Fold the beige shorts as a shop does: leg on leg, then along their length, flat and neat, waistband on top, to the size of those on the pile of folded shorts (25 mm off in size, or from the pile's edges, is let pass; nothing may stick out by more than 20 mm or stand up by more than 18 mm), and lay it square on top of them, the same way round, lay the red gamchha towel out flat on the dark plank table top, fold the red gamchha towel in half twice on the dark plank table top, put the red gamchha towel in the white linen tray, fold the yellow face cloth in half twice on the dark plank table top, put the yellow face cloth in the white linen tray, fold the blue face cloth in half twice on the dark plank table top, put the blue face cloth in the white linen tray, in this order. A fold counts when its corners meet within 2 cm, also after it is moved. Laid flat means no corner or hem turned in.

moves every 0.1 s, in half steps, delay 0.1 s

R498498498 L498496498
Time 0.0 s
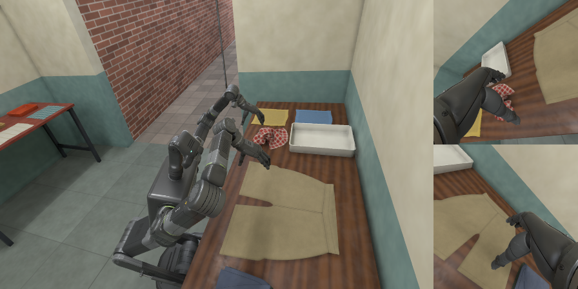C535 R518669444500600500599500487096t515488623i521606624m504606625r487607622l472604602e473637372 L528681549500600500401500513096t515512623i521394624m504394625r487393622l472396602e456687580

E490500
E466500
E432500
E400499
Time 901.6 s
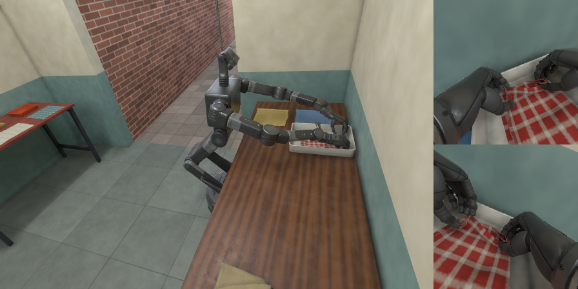C535 R665739546545586522588462472015t516532624i521562626m504562625r488563622l472564609e547688523 L670733572502592460406516530031t515476624i521430626m504430625r488430621l472428609e590686654

R508500498497500499500
R510500497i500499500r500499500
R510500497
R511500496
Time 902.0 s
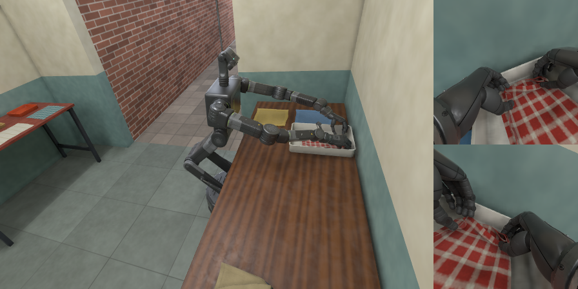C535 R667739545546586521587460472015t516533624i521562626m504562625r488563622l472564609e548688526 L670733572502592460406516530031t515476624i521430626m504430625r488430621l472428609e590686654

R507500496t498499501
hold
hold
R498500501
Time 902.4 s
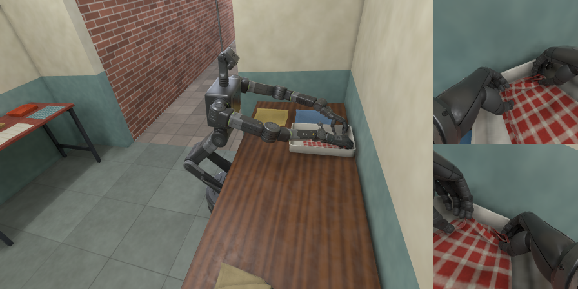C535 R669739545546586521587460472014t516533624i521562626m504562625r488562622l472564609e550687528 L670733572502592460406516530031t515476624i521430626m504430625r488430621l472428609e589686654

hold
Rt497498500
Rt498497500
R494500502t498497500
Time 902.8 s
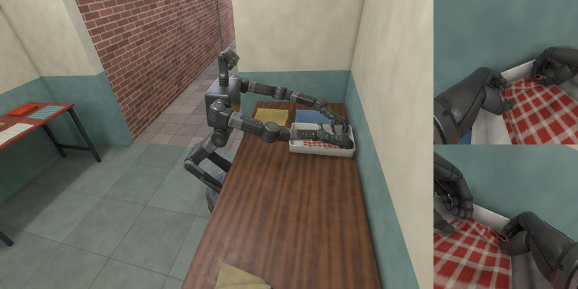C535 R669739545546586521587460472014t515533624i521562626m504562625r488562622l472564609e550687529 L670733572502592460406516530031t515476624i521430626m504430625r488430621l472428609e590686654

R492500501
R486502502
R482500504t498497501
R481500506t498496501
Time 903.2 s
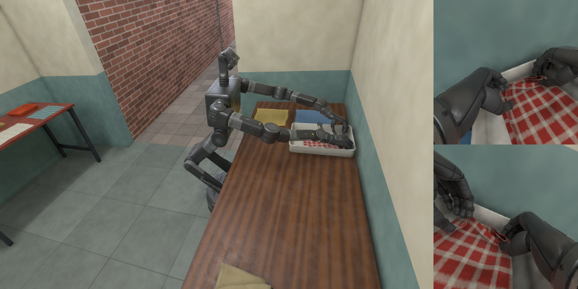C535 R668739545547586521587460472013t515534624i521562626m504562625r488562622l472564609e549687527 L670733572502592460406516530031t515476624i521430626m504430625r488430621l472428609e590686654

R481500506e491506484
R481502506e491504484
R481502506t499495501e489506485
R479502507500500500500e489508487
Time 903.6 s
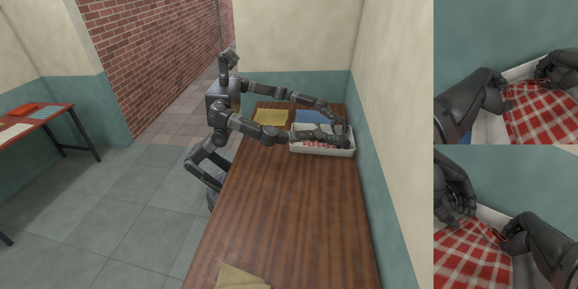C535 R665739546547586521587459472013t514534624i521562626m504562625r488562622l472564609e547689523 L670733572502592460406516530031t515476624i521430626m504430625r488430621l472428609e590687654

R481502506
R483502505t500494502
R487502504
R490502503t500493502
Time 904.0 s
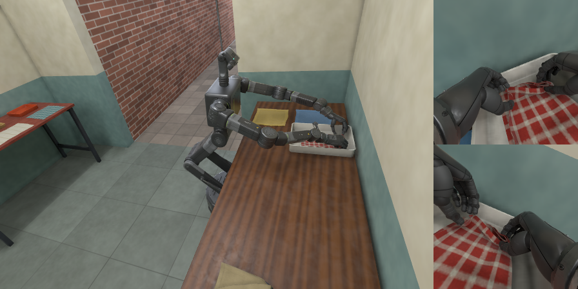C535 R662739547547586521587459472013t515534624i521562626m504562625r488562622l472564609e545690520 L670733572502592460406516530031t515476624i521430626m504430625r488430621l472428609e589686654

Rt499493501
hold
R496502501t499493501
Rt499493501
R496498501t499492501r500501500 L496496501
R497488503 L496488501
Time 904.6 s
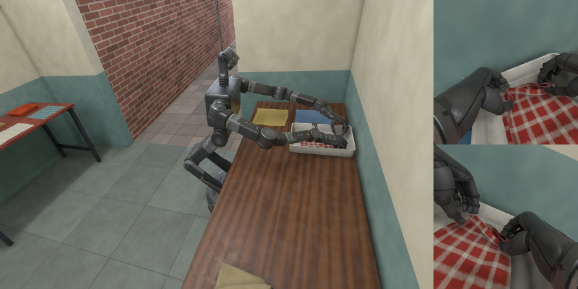C535 R661739547547586521587459472014t515533624i521562626m504562625r488562622l472564609e544690519 L670733572502592460406516530031t515476624i521430626m504430625r488430621l472428609e589686654

R497474503t499492501i500501500m500501500l500501500 L499478503
R498458501 L499466503
R497448499t500500499r500501500 L496462501
R492448501t501504499 L490462503
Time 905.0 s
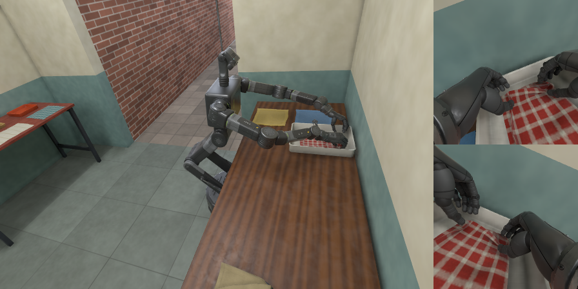C535 R661733547547586521587459472023t514525625i521562626m504563625r488563622l472565610e544688518 L671729573502592460406516530031t515476624i521430626m504430625r488430621l472428609e590685655

R485454500499500503500i500501500m500501500r500501500l500501500 L485466507501500497500
R477458499499502504500 L480468515504498492500
R466460500497502505500i500502500m500501500r500501500l500501500e488470470 L468472519505498490500
R454464500496502508500m500501500r500501500 L458474526506498487500
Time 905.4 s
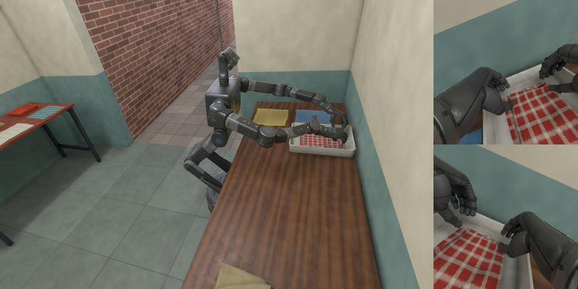C535 R658725547545587520587461471020t515529624i521563626m504564625r488564622l472566610e543683514 L668722574506592462406518530031t515476624i521430626m504430625r488430621l472428609e591683660

R445468499495502510500t500499500m500501500r500502500l500501500 L449476531508498487500
R436472497495504512500m500501500 L443478537510496484500e496500566
R432476497495504510500i500501500m500501500l500501500 L439484539510496484500e494500561
R438484497495502510500 L446488534508498485500
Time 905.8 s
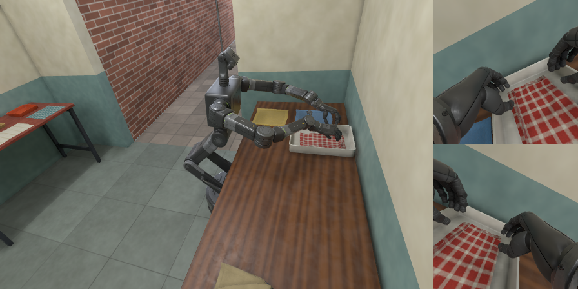C535 R647719546540590516589465471022t515528624i521565626m504565625r488566622l472567610e538678506 L659718581516593467408526529031t515476624i521430626m504430625r488430621l472428609e591683672

R453490498496502508500 L459492524507498489500
R475496500498500507500 L477498514504500494500
hold
L498498501
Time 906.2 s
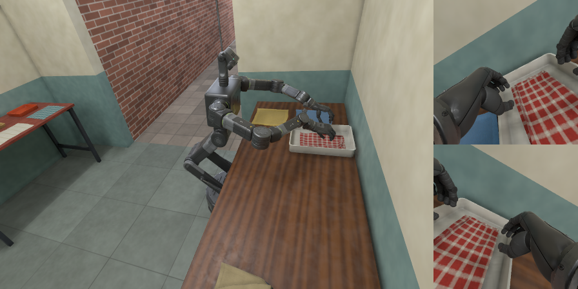C535 R639718546536592514590469471022t515528624i521565626m504565625r488566622l472567610e534676501 L652717585522593471409531529031t515476624i521430626m504430625r488430621l472428609e590684680

R498498501500500500500 L497498499500500500500
hold
hold
hold
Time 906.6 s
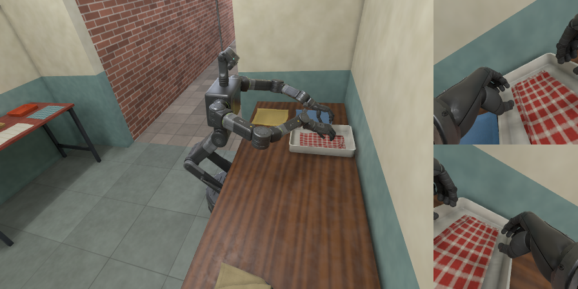C535 R639718546536592514591469471022t515528624i521565626m504565625r488566622l472567610e534675501 L652717585522593471409531529031t515476624i521430626m504430625r488430621l472428609e590684681

Lt506497500i500495500m500499501
Lt530484497i501478500m500488503r500494502l500498500
Lt548464484i503450489m499455501r498472502l497488499
Lt544447468i504443478m500438491r497453495l493474495
Lt516441457i504459478m500441479r496444481l490460483
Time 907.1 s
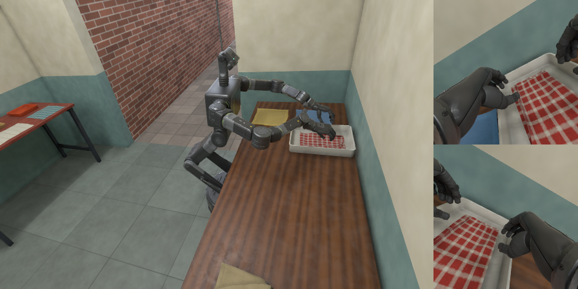C535 R639718545536592514591469471022t515528624i521565626m504565625r488566622l472567610e534675501 L652717585522593471409531529038t547461621i523404625m504412629r487419624l471424609e590684680

Lt490454465i502480485r497455475l492463477
Lt487477483i501491492m501486489r499484489l497484489
Lt492493496i499498499m501494495r500495495l499495495
Lt498508507i493523518m500520512r500509507l500502502
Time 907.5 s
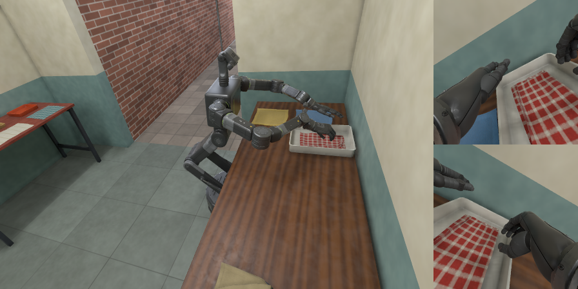C535 R639718545536592514591469471022t515528624i521565626m504565625r488566622l472567610e534675501 L652717585522593471409531529027t561400577i526361602m504353609r483360603l461381590e590684680

Lt492523512i490556528m499574514r502550517l502521512
Lt482536510i493579519m501598479r506589494l511563507
Lt470543498i498561506m502571454r507582455l515574477
Lt474534493m502528461l511549457
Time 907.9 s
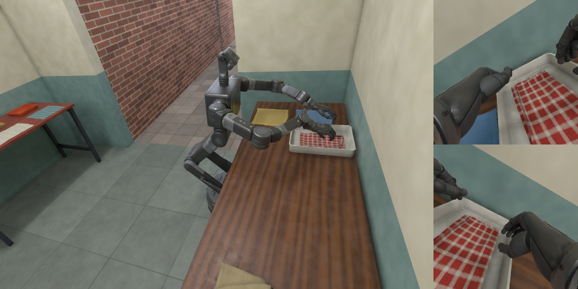C535 R639718546536592514591469471022t515528624i521565626m504565625r488566622l472567610e534675501 L652717585522593471409531529000t549420589i516415629m504429618r488418619l467412604e590684680

Li500510498r501509473l508515468
Li500502499m501502493r501501493
Lt497503498i500503499r500499495l500500495
R492494496498500501500t500499500i500501500m500501500r500501500l500502500 L496502499503498497500t498502499i501505499m500500496l500500496
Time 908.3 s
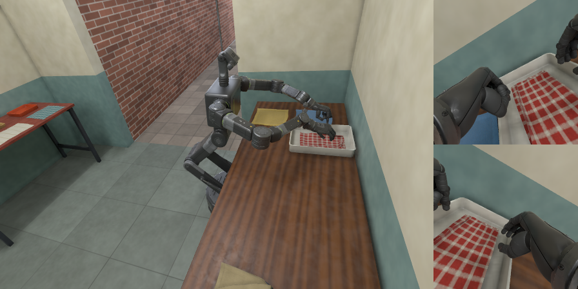C535 R639718546536592514591469471022t515528624i521565626m504565625r488566622l472567610e534675501 L652717585522593471409531529000t523453582i517447626m506456578r490461570l478461563e590684680

R486490488497500503500t501500500i499500500m500501500r500500499l500501500 L493510498506496494500t498502499
R471484476494498506500t500497500i500503500m500503500r500503500l500503500 L486520494513494489500
R457480465491496511500t500499500i500500499m500500499r500501500l501500500 L482528491519492486500
R450476461490496514500t500496500i500504500m500503500r500504500l500503500e472464471 L480530490520492483500
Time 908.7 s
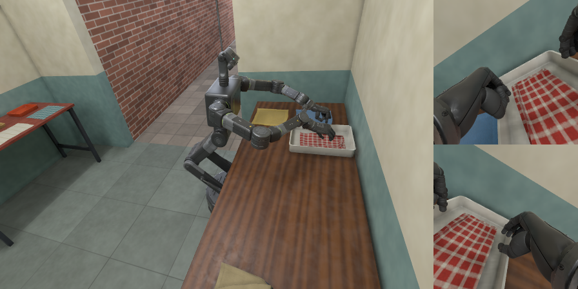C535 R636717543534593512591471472024t515527624i521566626m504567625r487567621l472569610e532674499 L651719585526593475410533529000t521456580i518451625m506456574r490460566l478461560e590685679

R448474462490496514500t500499500i500501500m500501500r500501500l500501500e470462472 L480532490518492484500
R448474468490496514500t500496500i500504500m500504500r500504500l500504500e468464472 L484530495514492485500
R447476471492496515500t500499500i500500499m500501500r500500501l500501500 L484528497512494490500
R444476476492496515500t500497500i500503500m500503500r500503500l500503500 L485526500508496493500
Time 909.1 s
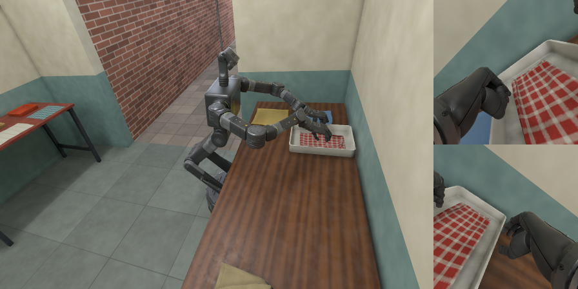C535 R626712535525597506594477476030t515524624i521569625m504569625r487570622l472572610e526667493 L648726583537592488412539528000t521456580i518452625m506456574r490460566l478461559e589689674

R445476480492496515500t500499500i500501500m500501500r500501500l500501500 L485520500
R444476482492496515500t500497500i500504500m500503500r500503500l500503500 L486520502e497506499
R443476485494496514500t500499500i500501500m500501500r500501500l500501500 L489518504
R441478487495496516500t500497500i500503500m500503500r500502500l500503500 L491518505
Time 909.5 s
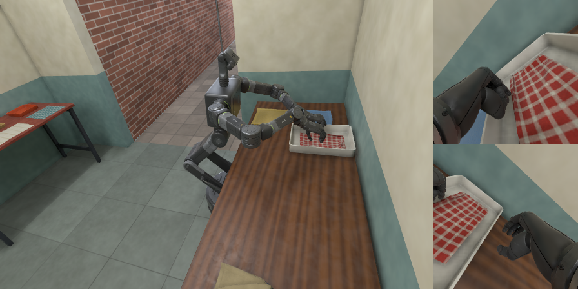C535 R615708531515599502597485479035t515522624i521572625m504572625r487572622l472574610e519662489 L646731583540591493413541528000t521456580i518452625m506456574r490460566l478461559e589692672

R438478489495496516500t500499500i500500501m500501500r500501500l500501500 L489518506
R438478490495496516500t500498500i500502500m500502500r500502500l500502500 L489516504
R437478493497496516500t500499500i500501500m500501500r500501500l500500499 L489514504
R436478495497496516500t500498500i500502500m500502500r500502500l500502500e472478490 L490512503
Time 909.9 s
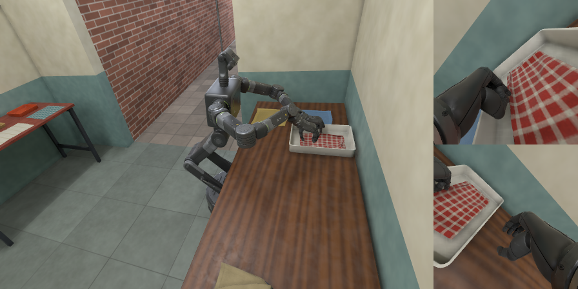C535 R603704528505600498598495482039t515520624i521574626m504574625r487574622l472576610e512659485 L644735584540591493413541528000t521456580i518452625m506456574r490460566l478461559e588693673

R434478498497496518500m500501500 L490512503
R440480502497494516500 L491508505
R453486505498496513500 L493506504
R472490503
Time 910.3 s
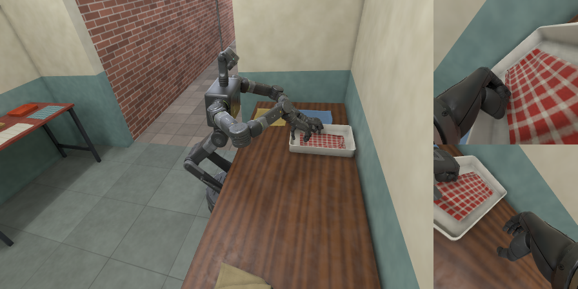C535 R590701527494600496599505485042t515518624i521575626m504575625r487576622l472578610e506655483 L642737584540591493413541528000t521456580i518452625m506456574r490460566l478461559e587695673

R486494502
L498498501
hold
hold
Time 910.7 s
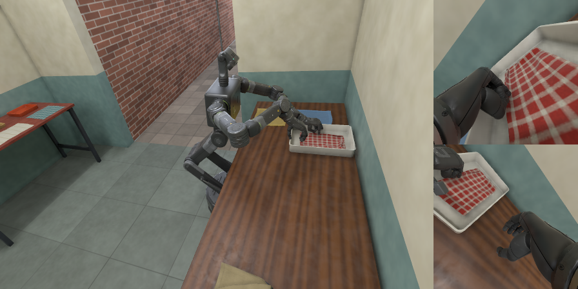C535 R586700527491600496599508486042t514518624i521575626m504575625r487576622l472578610e505655483 L642738584540591493413541528000t521456580i518452625m506456574r490460566l478461559e587695673

hold
hold
R501498504
hold
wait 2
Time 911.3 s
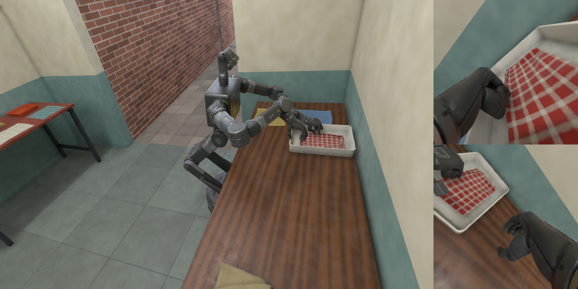C535 R587700527491600496599508486042t514518624i521575626m504575625r487576622l472578610e505655483 L642738584540591493413541528000t521456580i518452625m506456574r490460566l478461559e587695673

hold
L503500501
L507502502
L511502501
L513502500
L511500501
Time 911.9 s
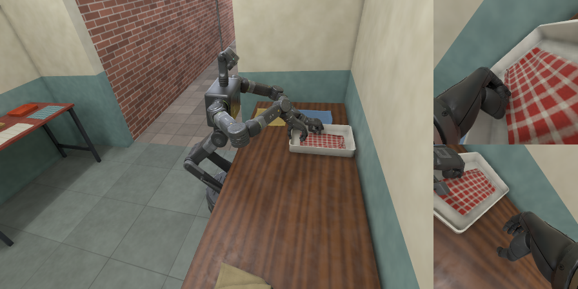C535 R587700527491600496599508486042t514518624i521575626m504575625r487576622l472578610e505655483 L643739584540591493413540528000t521456580i518452625m506456574r490460566l478461559e587695673

L511500501
L511500501
L512500498
L510498499
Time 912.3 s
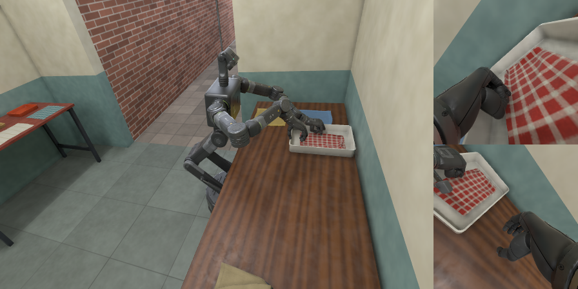C535 R587700527491600496599508486042t514518624i521575626m504575625r487576622l472578610e505655483 L646739584540591493413540528000t521456580i518452625m506456574r490460566l478461559e587695672

L510496499
L510496499
L510498499
L512498498
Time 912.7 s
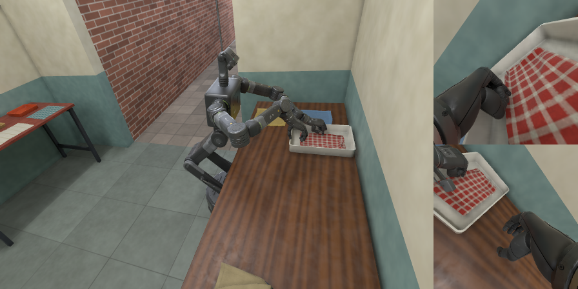C535 R587700527491600496599508486042t514518624i521575626m504575625r487576622l472578610e505655483 L648739583540591493413541528000t521456580i518452625m506456574r490460566l478461559e587695671

L512498498
L512498498
L510498499
L510498499e504492492
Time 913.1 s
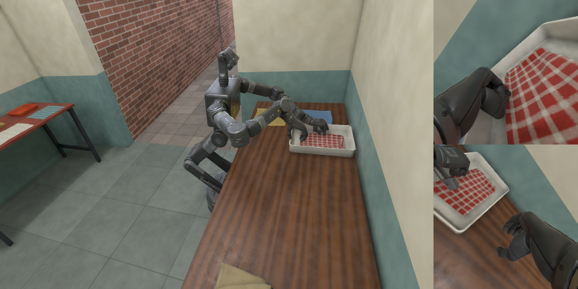C535 R587700527491600496599508486042t514518624i521575626m504575625r487576622l472578610e505655483 L651739582540591493413540528000t521456580i518452625m506456574r490460566l478461559e587695669

L510498499
L510498499
L510498499
L512496498
